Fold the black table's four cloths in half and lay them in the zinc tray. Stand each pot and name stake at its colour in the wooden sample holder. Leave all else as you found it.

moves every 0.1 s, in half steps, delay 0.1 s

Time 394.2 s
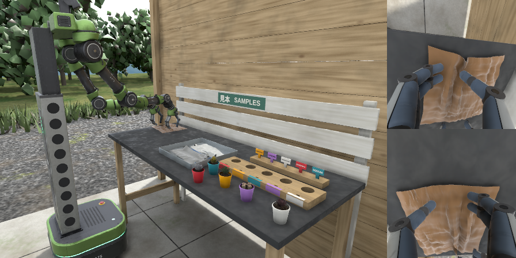C514 R459620738500600500420500440059t500462645i512538647m488538647e391555660 L424620771518597514577477559030t500524646i512477647m488477647e322569716

L495518496
L497518497
L497514497
L499510497
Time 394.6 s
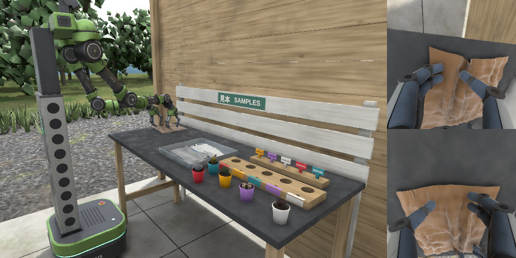C514 R459620738500600500420500440059t500462645i512538647m488538647e391555660 L423624770520597515577475559030t500524646i512477647m488477647e320570715

hold
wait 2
L498500499
L496502499
L496504499
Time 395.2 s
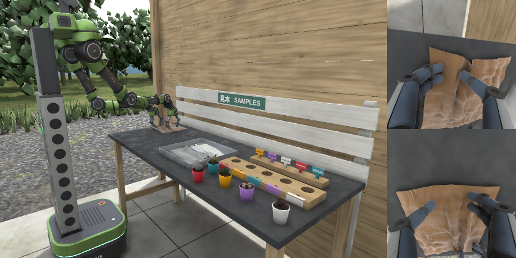C514 R459620738500600500420500440059t500462645i512538647m488538647e391555660 L423625770520597515577475559030t500524646i512477647m488477647e320570715

hold
L494502494
L491500490
L487500487
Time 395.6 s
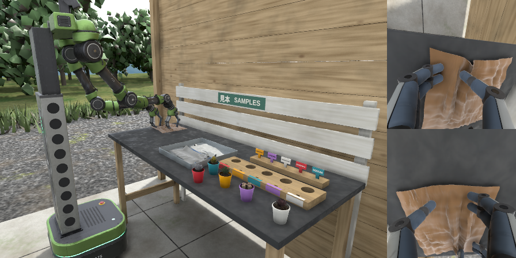C514 R459620738500600500420500440059t500462645i512538647m488538647e391555660 L423625770520597515577475559030t500524646i512477646m488477647e319570715

L485500487
L484500486
L485500487
L485500487
